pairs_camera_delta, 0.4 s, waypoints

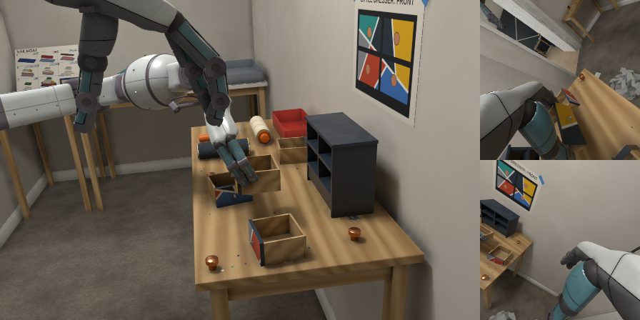R -102 -54 473, 7 92 38, 99 -10 7, 119, tips 21 -14 152, 30 130 154, 6 130 155. L 6 21 1003, 48 79 38, -12 -37 92, 94, tips 22 -1 154, 30 -115 155, 6 -116 154. Base. Camera 536, -7 -92 -38

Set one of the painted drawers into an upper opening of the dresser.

R: position x=+0 y=+0 z=+0 rotation rx=+0.0 ry=+0.0 rz=+0.0 thumb thumb_x=+0 thumb_y=+0 thumb_z=+0 | L: position x=+68 y=-47 z=+0 rotation rx=-0.3 ry=-4.1 rz=-1.9 grip=-15 thumb thumb_x=+1 thumb_y=-33 thumb_z=-1 index index_x=+0 index_y=+22 index_z=+0 middle middle_x=+0 middle_y=+12 middle_z=-1 | base forward=+0 left=+0 turn_left=+0.0
